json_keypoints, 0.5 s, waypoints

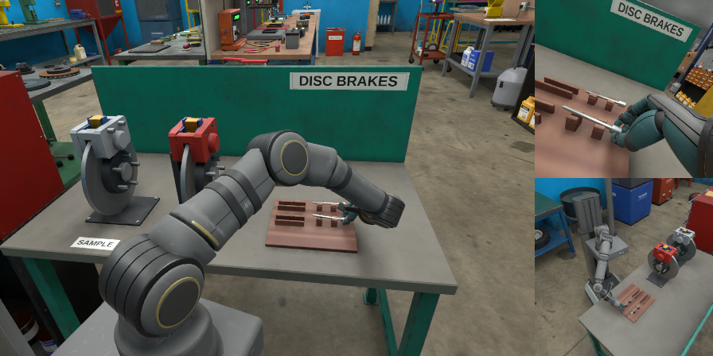R 607 -163 777, 14 46 -88, 98 3 18, 8, tips 13 27 104, 19 48 106, 4 47 105. Base. Camera -165 -263 1350, 79 34 -50, 38 -92 -3
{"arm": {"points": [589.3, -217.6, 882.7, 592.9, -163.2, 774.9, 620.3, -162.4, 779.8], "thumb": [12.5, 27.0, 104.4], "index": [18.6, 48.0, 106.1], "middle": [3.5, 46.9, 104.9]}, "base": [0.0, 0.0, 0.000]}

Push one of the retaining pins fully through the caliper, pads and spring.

{"arm": {"points": [589.5, -213.3, 919.9, 596.2, -158.7, 812.8, 615.8, -157.8, 816.3], "thumb": [13.6, 33.9, 103.3], "index": [17.8, 41.5, 103.8], "middle": [3.7, 46.0, 105.4]}}
